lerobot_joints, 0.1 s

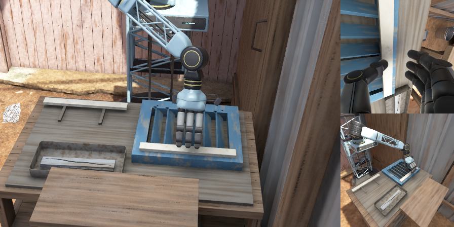R joints 28 67 66 97 84 -55 -105, 861 155 859, 43 -2 -90, 90 -3 43, 44, tips 0 -35 176, 30 33 178, 0 33 178, -30 32 178. Torso joints 474. Camera 2098 98 1866, -81 -1 -59, -4 100 4
{"j1.pos": 28.0, "j2.pos": 67.3, "j3.pos": 65.6, "j4.pos": 97.3, "j5.pos": 83.9, "j6.pos": -55.2, "j7.pos": -104.7, "grip.pos": 29, "thumb_x.pos": 0.0, "thumb_y.pos": -34.8, "thumb_z.pos": 175.6, "index_x.pos": 30.3, "index_y.pos": 32.7, "index_z.pos": 178.4, "middle_x.pos": 0.0, "middle_y.pos": 32.7, "middle_z.pos": 178.2, "ring_x.pos": -30.3, "ring_y.pos": 32.4, "ring_z.pos": 178.0, "t1.pos": 474.5}

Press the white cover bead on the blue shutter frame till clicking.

{"j1.pos": 27.1, "j2.pos": 62.6, "j3.pos": 59.6, "j4.pos": 104.7, "j5.pos": 66.1, "j6.pos": -49.2, "j7.pos": -85.6, "grip.pos": 29, "thumb_x.pos": 0.0, "thumb_y.pos": -34.7, "thumb_z.pos": 175.6, "index_x.pos": 30.3, "index_y.pos": 33.6, "index_z.pos": 178.3, "middle_x.pos": 0.0, "middle_y.pos": 32.7, "middle_z.pos": 178.1, "ring_x.pos": -30.3, "ring_y.pos": 32.9, "ring_z.pos": 177.9, "t1.pos": 474.9}
